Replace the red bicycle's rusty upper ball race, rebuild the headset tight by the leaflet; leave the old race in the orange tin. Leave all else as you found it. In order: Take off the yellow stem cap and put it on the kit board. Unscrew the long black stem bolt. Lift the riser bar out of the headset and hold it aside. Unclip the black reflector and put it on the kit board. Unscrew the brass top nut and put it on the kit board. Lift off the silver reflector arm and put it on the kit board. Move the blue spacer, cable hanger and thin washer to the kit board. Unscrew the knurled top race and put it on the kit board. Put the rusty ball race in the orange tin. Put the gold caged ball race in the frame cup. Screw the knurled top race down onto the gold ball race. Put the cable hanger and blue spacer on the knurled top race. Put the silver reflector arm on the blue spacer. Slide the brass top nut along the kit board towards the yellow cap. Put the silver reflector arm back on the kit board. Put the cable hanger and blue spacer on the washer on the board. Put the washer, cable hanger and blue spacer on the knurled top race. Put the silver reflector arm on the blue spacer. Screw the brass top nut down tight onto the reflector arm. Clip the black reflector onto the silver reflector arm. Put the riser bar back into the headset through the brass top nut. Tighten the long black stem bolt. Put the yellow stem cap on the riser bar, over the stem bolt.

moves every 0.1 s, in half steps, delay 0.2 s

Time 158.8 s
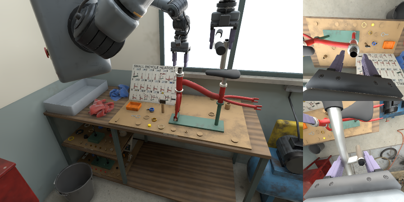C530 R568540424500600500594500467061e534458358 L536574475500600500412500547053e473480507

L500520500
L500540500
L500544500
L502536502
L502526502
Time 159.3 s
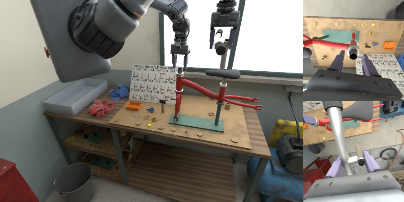C530 R568540424500600500594500467061e534458358 L536580475500600500412500547053e474484508

L502520500
hold
L500502500
L500500500500500500460
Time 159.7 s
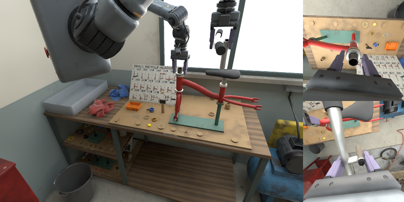C530 R568540424500600500594500467061e534458358 L536585475500600500412500547053e475487508

L500500500500500500460
L500500500500500500460
L500500500500500500460
L500500500500500500490
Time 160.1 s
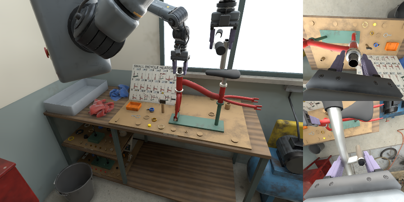C530 R568540424500600500594500467061e534458358 L536585475500600500412500547045e475487508

L500500500500500500490
L500500502500500500490
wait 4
L500500500500486500500
L502500500500464500500
L502500502500430500500
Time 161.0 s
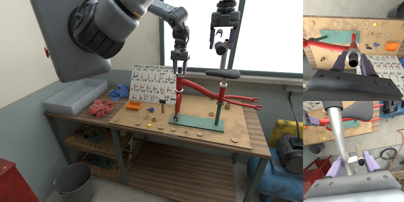C530 R568540424500600500594500467061e534458358 L536585475500600500411500545045e475487508

L500500500500406500500
L500498500500396500500
L500500498500394500490e500508504
L500500502500392498490
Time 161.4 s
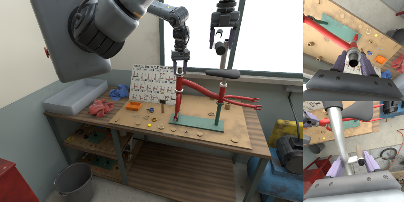C530 R568540424500600500594499467061e534458358 L536585475499600500401499485046e475492510

L500500500500394500490e500500500
L500500500500394500490e500494496
L500500500500394500490e500496498
L502500500500394500490e500504502
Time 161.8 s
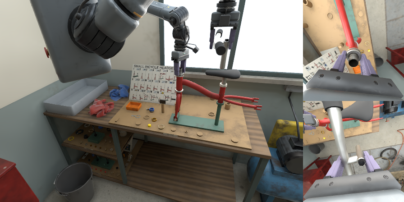C530 R568540424500600500594500467061e534458358 L536585475500600500441500419044e475491510

L502500500500394500500e502502498
L502500500500394500500e500498498
L502500500500394500500e500500500
L502498500500396500500e500500500
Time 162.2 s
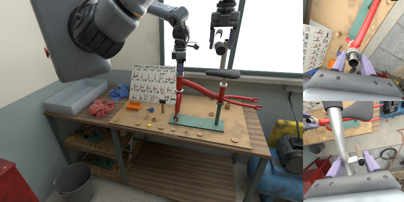C530 R568541424500600500594500467061e534458358 L536585475500600500517500401044e475491510

L502498500500396500500e500502500
L502498500500396500500e500496498
L502498500500396500500
L500498500500396500500e500500500
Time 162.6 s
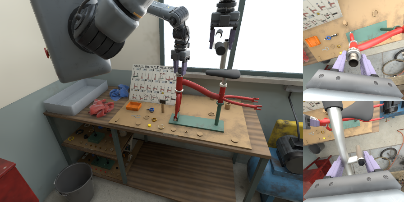C530 R568540424500600500594500467061e534458358 L536585475500600500582500443044e475491510

L500498500500396500500e500496498
L500498500500396500500e500494498
L500498500500396500500e500500500
L500498500500396500500e500500500
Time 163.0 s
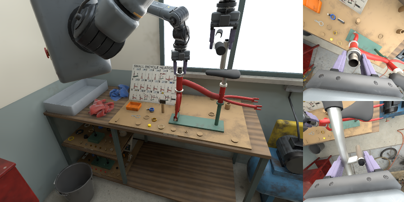C530 R568540424500600500594500467061e534458358 L536585475500600500598500518044e475492510

L500498500500396500500e500496498
L500498500500398500500e500498500
L500498500500398500500e500500500
L500498500500396500500e500500500
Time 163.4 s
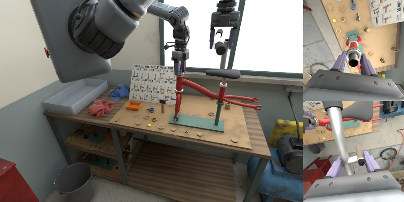C530 R568540424500600500594499467061e534458358 L536585475500600500557500582044e475492510

L500498500500396500500e500500500
L500498500500396500500e500504502
L500498500500402500510
L500498500500440500500
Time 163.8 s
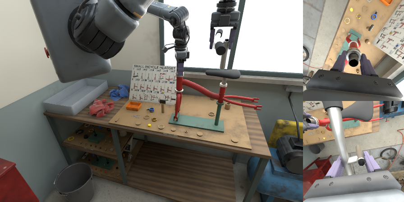C530 R568540424500600500594500467061e534458358 L536585475500600500482500598044e475492510

L500498500500480500500
hold
L500500500500508500500
L500500500500544500500e500486494
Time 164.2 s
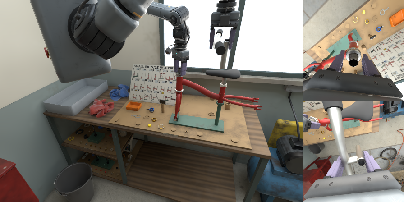C530 R568540424500600500594500467061e534458358 L536585475500600500456500590054e475494511

L500500500500584500500
L502500500500604500500e499470488
L502500500500606500500
L502498500500606500500
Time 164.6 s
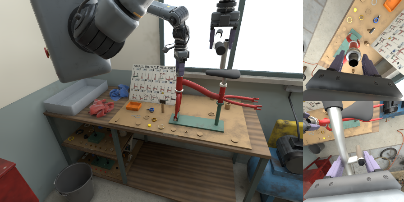C530 R568540424500600500594500467061e534458358 L536585475500600500508500600054e475490509

L500500500500606500500e499470484
L500500500500606500500
L500498500500606500500
L500500500500606500500e499470478
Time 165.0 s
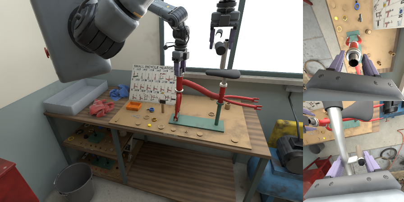C530 R568540424500600500594500467061e534458358 L536585475500600500578500563054e475483506

L500500500500606500500
L502498500500606500500e499484488
L502498500500606500500e498496498
L500500500500606500500
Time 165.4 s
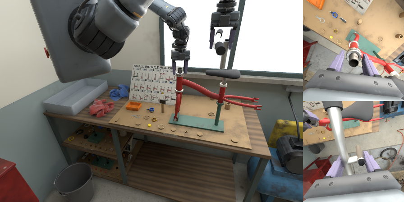C530 R568540424500600500594500467061e534458358 L536585475500600500599500487054e475478502

L500500500500606500500e498496500
L502500500498606500500e500504506
L502500500498604500500e500502504
L500500502500606500500e500498498
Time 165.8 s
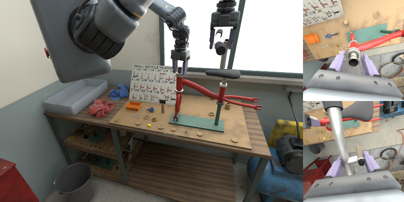C530 R568540424500600500594499467061e534458358 L536585475500600500559500419054e474478502

L500500502500606500500e500500500
L500500500500606500500e500500500
L502498500500606498500e500498500
L502500500500606498500e500500500
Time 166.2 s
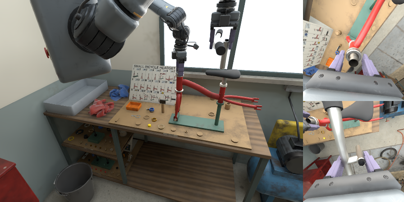C530 R568540424500600500594500467061e534458358 L536585475500600500483500401054e474478501

L500500500500606500500e500504502
L500500500500606500500e500498498
L500498500500606500500e500498498
L500498500500606500500e500500500
